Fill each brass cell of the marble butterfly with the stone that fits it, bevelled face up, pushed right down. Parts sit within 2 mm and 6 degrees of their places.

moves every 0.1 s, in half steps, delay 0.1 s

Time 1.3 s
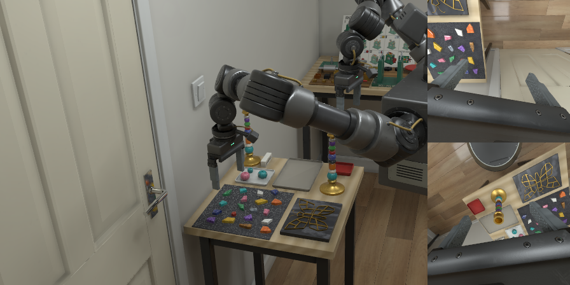C525 R593668650500600500439500420110e624587704 L493686586500600500440500420110e519604531

hold
R500496500 L500496500
R500486500e500486500 L500486500e500488500
R500474500e500472500 L500474500e500472500
R502462499e500462500 L502462499e500462500
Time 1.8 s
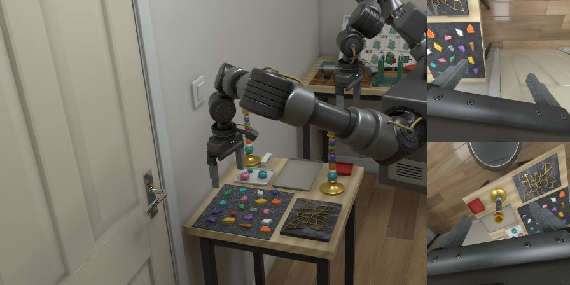C525 R593665650500600500439500420110e624584704 L493683586500600500440500420110e519601531

R502452499e502456499 L502452499e502456499
R500444500e506452500 L501444502e503452501
R500452500e504456499 L501450502e503456501
R501460502e500460500 L500460500e500460500
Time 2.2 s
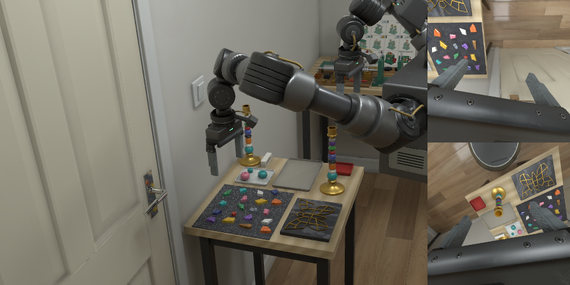C525 R593654650500600500439500420110e625574704 L493672586500600500439500420110e519592531

R501464502e498462501 L500464500e500460500
R500460500e500458500 L500460500e500458500
R500462500e498460501 L500460500e500460500
R502460499e498460501 L502460499e499460498
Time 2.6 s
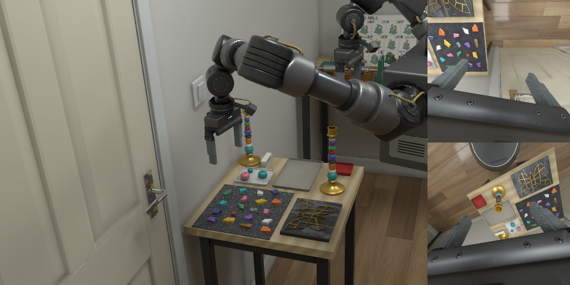C525 R593645650500600500439500420110e625566704 L493663586500600500439500420110e519583531

R502456499e500458500 L502456499e500458500
R500458500e500458500 L500458500e500460500
R500460500e500458500 L500458500e500460500
R500458500e500458500 L500458500e500458500
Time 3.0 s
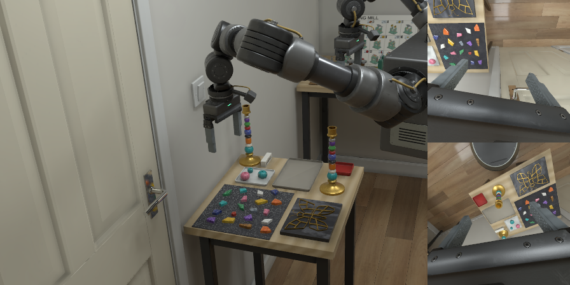C525 R593637650500600500439500420110e625557704 L493655586500600500439500420110e519574531

R500458500e500458500 L500458500e500458500
R500462500e498462501 L500462500e498460501
R500472500e492466503 L500470500e496464499
R500484500e494478502 L500484500e496478499
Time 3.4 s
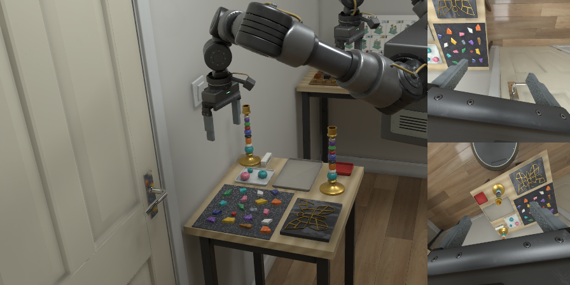C525 R593629650500600500439500420110e624548704 L493647586500600500440500420110e519566531

L500496500
hold
hold
hold
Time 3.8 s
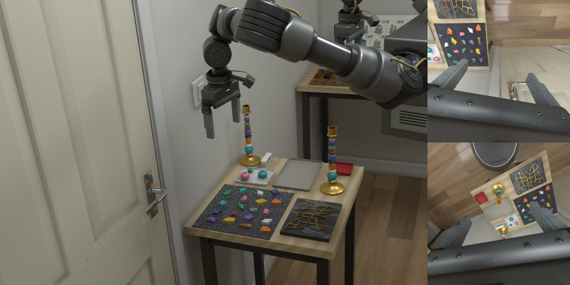C525 R593629650500600500439500420110e624547704 L493647586500600500440500420110e519565531

hold
B500500495
B500500482
R501500502 L501500504 B500500463
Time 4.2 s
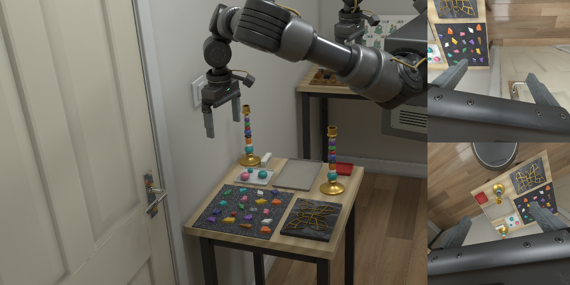C525 R594629651500600500437500423110e626547705 L492646591500600500437500423110e517565534

B500500448
R505500509 L503498509 B500500441
B500500443
B500500451
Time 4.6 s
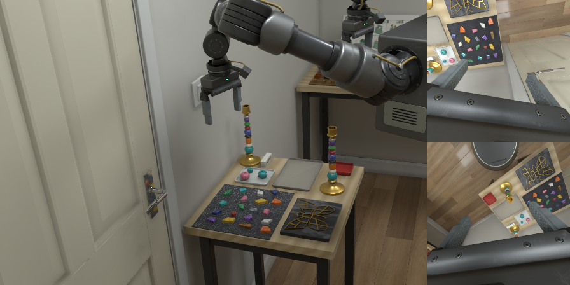C525 R604629661500600500426500433110e645547708 L494646616500600500426500433110e509565557

B500500466
R497498492 L497500491 B500500485
R495498493
hold
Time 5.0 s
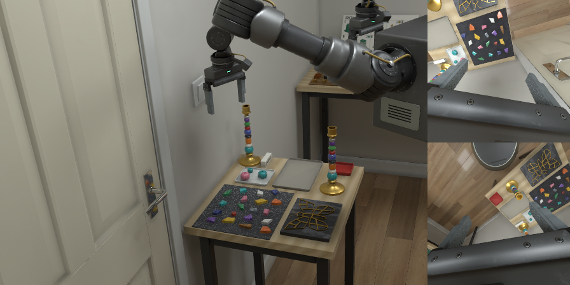C525 R608629663500600500422500438110e652547708 L495646625500600500422500438110e507565565

L499500498
hold
hold
hold
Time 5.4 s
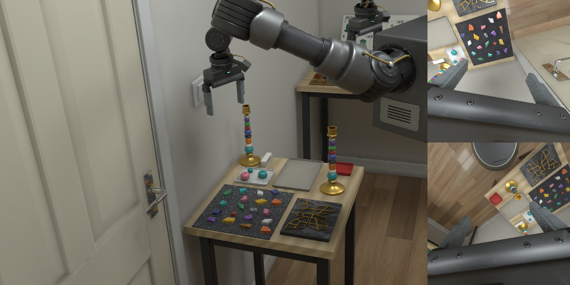C525 R608629663500600500422500437110e651547707 L495646624500600500422500437110e507565565

hold
hold
L511516500500506500500
L524538502500514500500
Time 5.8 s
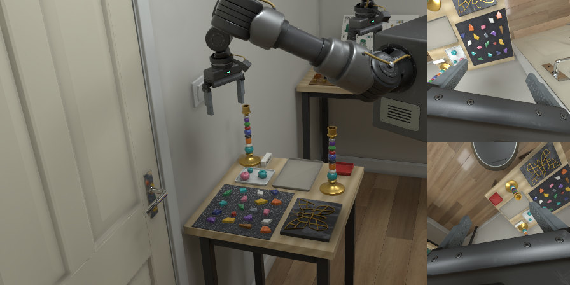C525 R607629662500600500422500437110e651547708 L496648624500600500421500439110e507565565

L541564503500526500500
L554584502500534500500
L562598502500538500500e473556520
L568606501500542500500e472564529
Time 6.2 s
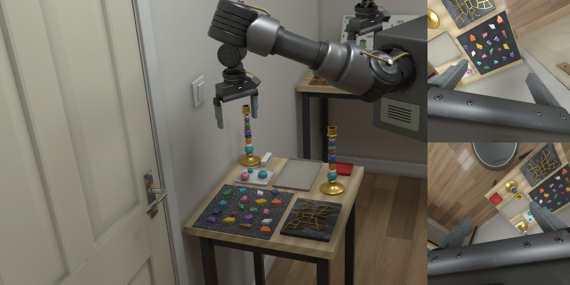C525 R608629663500600500422500438110e651547708 L508667625500600499408499462110e502574568

L569608503502542499500e472574535
L569608503502542499500e475580543
L569606503500542500500e480584552
L569606503500542500500
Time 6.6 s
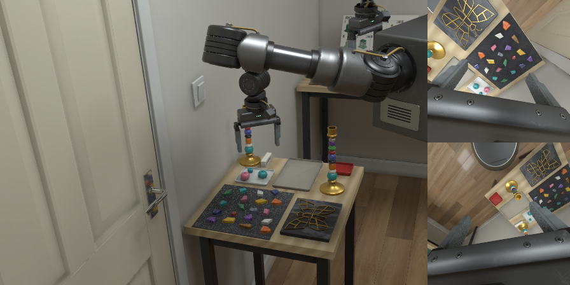C525 R608629663500600500422500437110e651547708 L521688625499600500401499489110e497590578

L566602502501540497500
L558588503501536497500
L545568501500528500500
L528544501500518500500
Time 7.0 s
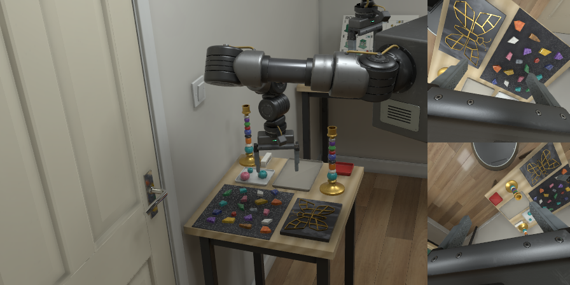C525 R608629663500600500422500437110e651547707 L533707626500600499401500515110e497605590

L515522501502508499500
hold
hold
hold
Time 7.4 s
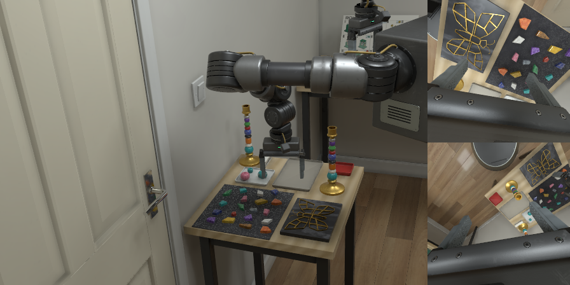C525 R608629662500600500422500437110e651547707 L535710626500600500402500519110e497608592

L485516505500496500460
L466538512500492500460e494538483
Re502500499 L443564520500488500460e495558480
L425586526500484500460e498558488
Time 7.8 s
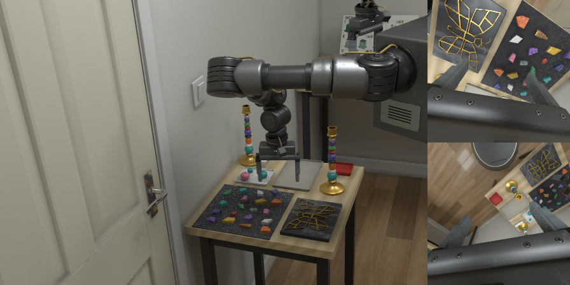C525 R608629663500600500422500437110e652548707 L529718629500600500401500514093e496615589

L417592529500482500460
L421590530501482502460
L438568524501486502473
L457546517501490502500
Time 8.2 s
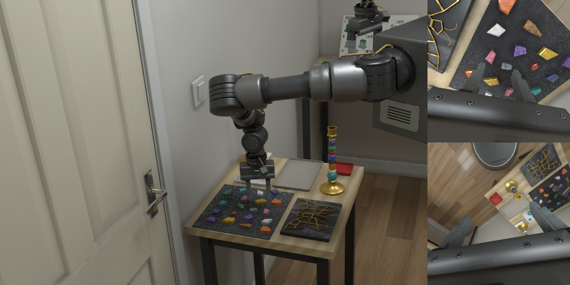C525 R607629663500600500422500437110e652547707 L513736634501600499400501501037e498626591

L478522510
hold
hold
hold
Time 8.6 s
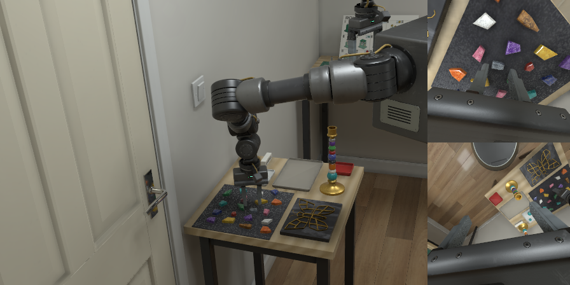C525 R608629663500600500422500437110e652547707 L510739635500600500400500500037e498628592

L501514502
L501530502
L503534501
L500524500
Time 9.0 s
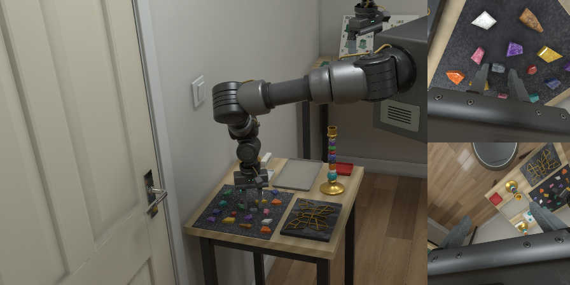C525 R608629663500600500422500437110e652547707 L510743635500600499400500499037e499631593

L502514499
hold
hold
hold
